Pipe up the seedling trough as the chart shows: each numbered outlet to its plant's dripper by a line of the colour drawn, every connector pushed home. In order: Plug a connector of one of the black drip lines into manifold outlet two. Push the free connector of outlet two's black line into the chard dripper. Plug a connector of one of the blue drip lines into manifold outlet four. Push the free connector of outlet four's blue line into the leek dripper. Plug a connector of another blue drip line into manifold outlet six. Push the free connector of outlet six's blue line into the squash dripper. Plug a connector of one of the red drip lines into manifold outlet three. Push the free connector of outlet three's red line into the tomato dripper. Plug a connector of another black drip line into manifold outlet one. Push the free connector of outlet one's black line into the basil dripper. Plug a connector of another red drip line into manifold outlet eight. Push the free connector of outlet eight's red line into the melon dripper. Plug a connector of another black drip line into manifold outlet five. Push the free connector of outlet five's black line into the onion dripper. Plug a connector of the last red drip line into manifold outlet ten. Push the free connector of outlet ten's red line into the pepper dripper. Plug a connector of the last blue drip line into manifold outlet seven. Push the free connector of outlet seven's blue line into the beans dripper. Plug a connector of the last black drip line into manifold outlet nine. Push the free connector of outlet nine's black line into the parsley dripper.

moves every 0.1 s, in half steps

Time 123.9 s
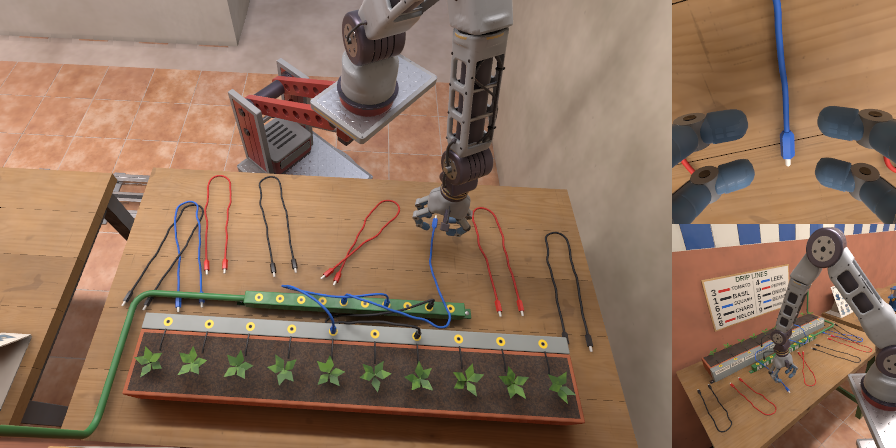C561 R567722373501600499404501527040t518472630i518528631m482528631r482472631e550574413

R501512502503500501500
hold
hold
hold
R500510504502500499500t500506500i500496500m500496500r500504500
R502520510502498499500t500507500i500495500m500493500r500505500
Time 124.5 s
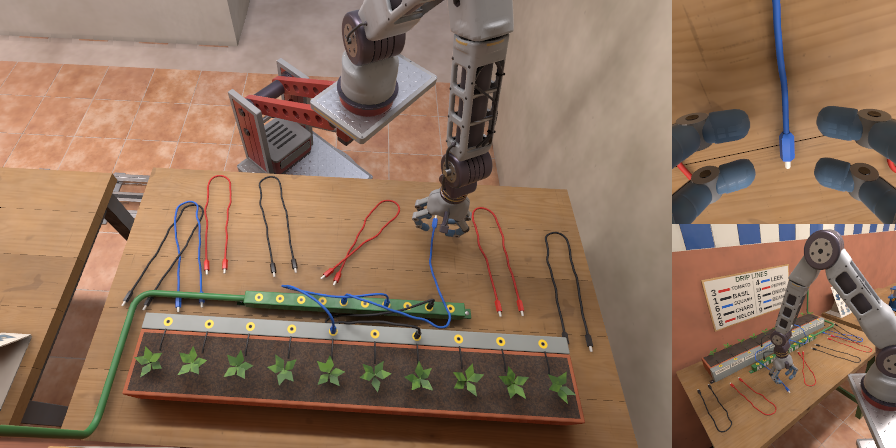C561 R567724374500600501404500527035t518475630i518526631m482526631r482474631e551575412

R502536514i500495500m500495500r500505500
R502544514502498499500i500495500m500495500r500505500
R500546509i500495500m500495500r500505500
R500538504t500501500i500495500r500505500
R500528500t500502500
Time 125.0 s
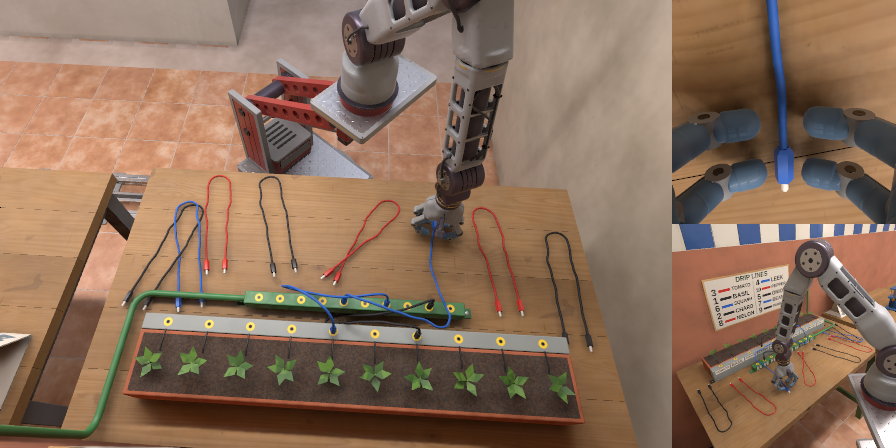C561 R567734377501600502403500526023t518479630i518519631m482518631r482481631e554581406

R502522499t500503500
R500516500t500503499i500493497m500493497r500507497
R500512500t501500500i500499500m500499500r500500499
Rt501500500m500499500r500501500
Rt500502500i500498499m500498499r500502499
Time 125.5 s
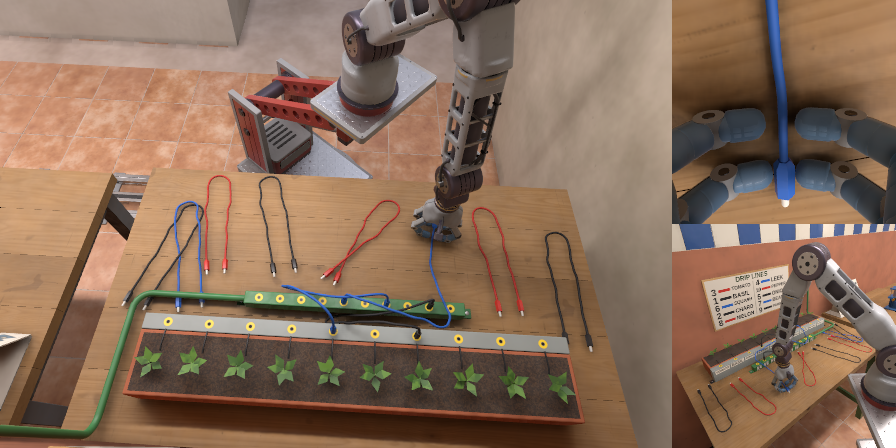C561 R568737377501600501403500526016t519482629i518514629m482515629r482485630e555584403

Rt500507497i500489495m500489494r500512494
Rt500514493i500480488m500480487r500521487
Rt500517490i500476483m500475482r500526482
Rt500514493i500480487m500475484r500526483
R500496500
